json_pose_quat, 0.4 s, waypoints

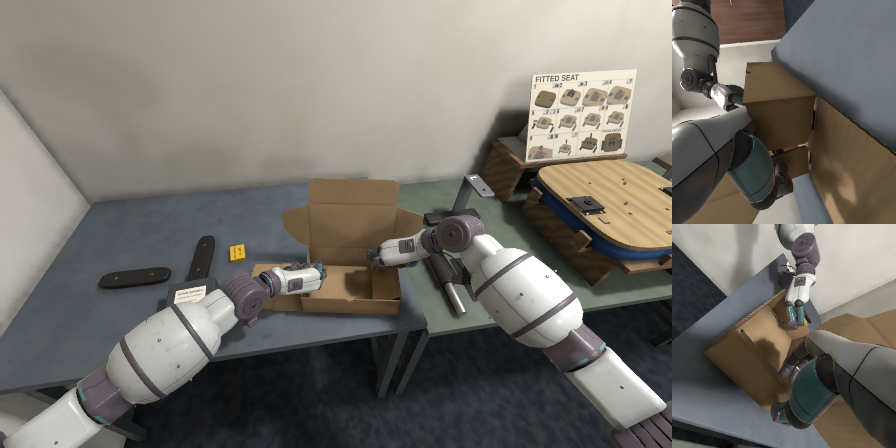R 688 -104 67, 41 7 -91, -7 100 4, 46, tips 21 25 153, 30 91 155, 6 91 155. L 676 131 53, 89 0 -45, 0 100 0, 0, tips 24 -45 133, 28 -63 134, 9 -56 79. Base. Head 5 44. Camera 148 8 740, 72 6 -69, 9 -100 0
{"right": {"position": [0.688, -0.104, 0.067], "rotation": [0.213, -0.031, 0.976, 0.027], "gripper": 0.046, "thumb": [0.021, 0.025, 0.153], "index": [0.030, 0.091, 0.155], "middle": [0.006, 0.091, 0.155]}, "left": {"position": [0.676, 0.131, 0.053], "rotation": [0.524, -0.001, 0.852, -0.001], "gripper": 0.000, "thumb": [0.024, -0.045, 0.133], "index": [0.028, -0.063, 0.134], "middle": [0.009, -0.056, 0.079]}, "base": [0.000, 0.000, 0.000], "head": [0.086, 0.768]}

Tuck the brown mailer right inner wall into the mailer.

{"right": {"position": [0.690, -0.104, 0.055], "rotation": [0.202, -0.024, 0.979, -0.002], "gripper": 0.045, "index": [0.029, 0.090, 0.154]}, "left": {"position": [0.677, 0.131, 0.049], "rotation": [0.529, 0.001, 0.849, -0.001], "thumb": [0.027, -0.059, 0.127], "index": [0.032, -0.049, 0.123], "middle": [0.009, -0.056, 0.080]}, "head": [0.090, 0.768]}
